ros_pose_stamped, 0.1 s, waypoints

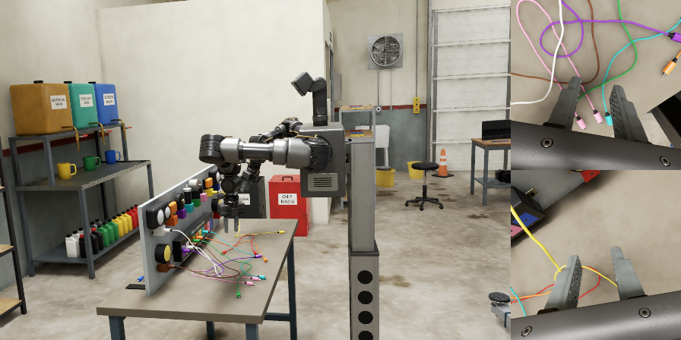R 481 -473 1053, 43 -17 -89, -39 -92 -2, 33. L 450 58 992, 7 -5 -100, -84 -55 -3, 33. Base. Camera 23 1906 1584, 16 -97 -17, -99 -15 -5
right_pose: {position: {x: 0.4812, y: -0.4733, z: 1.0535}, orientation: {x: 0.952, y: -0.197, z: 0.233, w: 0.040}}
right_gripper: {position: 0.0333}
left_pose: {position: {x: 0.4496, y: 0.0579, z: 0.9925}, orientation: {x: 0.879, y: -0.475, z: 0.044, w: 0.007}}
left_gripper: {position: 0.0333}
base: {forward: 0.0000, left: 0.0000, turn_left: 0.000}

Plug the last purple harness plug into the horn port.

right_pose: {position: {x: 0.4573, y: -0.5177, z: 1.0081}, orientation: {x: 0.944, y: -0.249, z: 0.208, w: 0.057}}
left_pose: {position: {x: 0.4396, y: -0.0009, z: 0.9926}, orientation: {x: 0.716, y: -0.696, z: 0.009, w: 0.051}}
base: {forward: 0.0002, left: 0.0000, turn_left: 0.001}
